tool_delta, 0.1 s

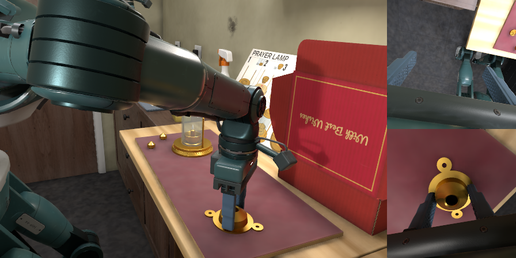R 81 336 488, 0 100 -1, -42 -1 -91, 52. L -227 84 1092, 0 100 0, 37 0 -93, 110. Base. Camera 363, 1 33 94, 100 -2 0

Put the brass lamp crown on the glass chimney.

R493490481500499503495 B500500500
